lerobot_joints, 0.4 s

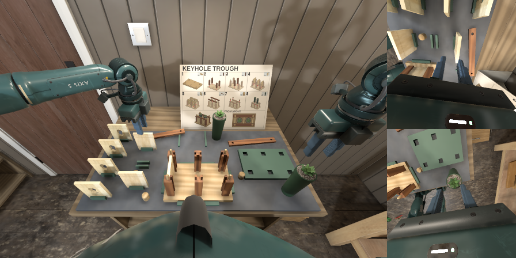R joints 97 77 -90 124 -85 95 -133, 356 -325 231, 0 0 -100, 0 -100 0, 42. L joints 91 38 -97 87 -88 83 -50, 514 188 160, -1 -1 -100, 99 -17 -1, 28. Torso joints 446. Base. Head 0 45. Camera 111 0 556, 71 0 -71, 0 -100 0
{"right_j1.pos": 96.9, "right_j2.pos": 77.4, "right_j3.pos": -89.9, "right_j4.pos": 123.6, "right_j5.pos": -84.9, "right_j6.pos": 95.1, "right_j7.pos": -133.4, "right_grip.pos": 39, "left_j1.pos": 90.9, "left_j2.pos": 37.8, "left_j3.pos": -97.4, "left_j4.pos": 87.5, "left_j5.pos": -88.3, "left_j6.pos": 83.2, "left_j7.pos": -50.1, "left_grip.pos": 26, "t1.pos": 446.0, "forward.pos": 0.0, "left.pos": 0.0, "turn_left.pos": 0.0, "pan.pos": 0.1, "tilt.pos": 45.0}

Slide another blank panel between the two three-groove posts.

{"right_j1.pos": 96.8, "right_j2.pos": 77.4, "right_j3.pos": -89.9, "right_j4.pos": 123.7, "right_j5.pos": -85.0, "right_j6.pos": 95.0, "right_j7.pos": -133.4, "right_grip.pos": 39, "left_j1.pos": 88.6, "left_j2.pos": 37.0, "left_j3.pos": -98.5, "left_j4.pos": 82.2, "left_j5.pos": -89.3, "left_j6.pos": 80.4, "left_j7.pos": -44.7, "left_grip.pos": 26, "t1.pos": 446.3, "forward.pos": -0.2, "left.pos": 0.2, "turn_left.pos": 0.0, "pan.pos": 0.1, "tilt.pos": 45.0}
